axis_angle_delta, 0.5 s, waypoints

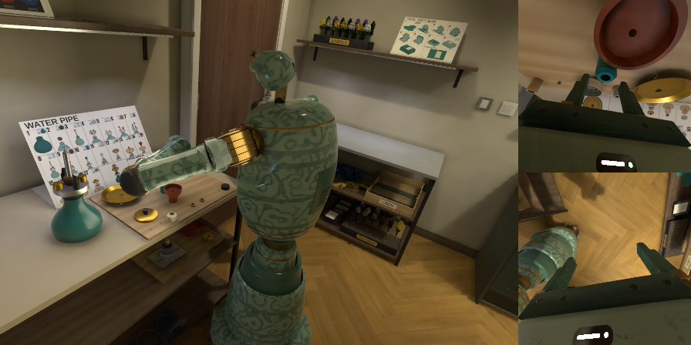R 191 -568 175, 0 0 -100, 0 -100 0, 110. L 500 151 78, 46 -8 -88, 18 98 0, 54. Base. Camera -384 918 716, 44 -78 -44, -83 -54 13

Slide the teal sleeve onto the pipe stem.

right position: 0.0 0.0 0.0
left position: -0.1 0.1 -2.9; rotation: 0.53 -0.84 0.09 0.1
base: 0.0 0.0 0.0
